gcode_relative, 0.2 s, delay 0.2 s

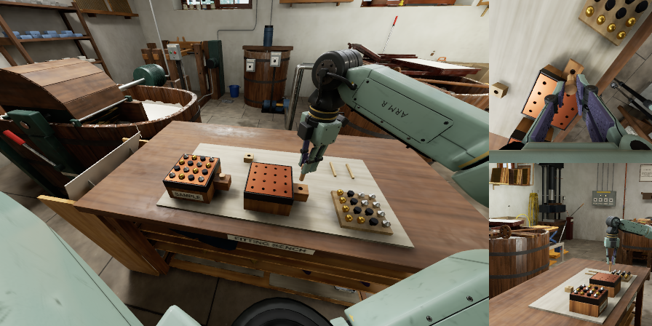R 640 72 174, 1 0 -100, -65 -76 -1, 20. Base. Camera 229 43 485, 66 39 -64, 51 -86 0

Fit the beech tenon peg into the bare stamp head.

G91 G1 X-0.2 Y-0.3 Z-1.8 A0.0 B0.0 C0.0 S0.0
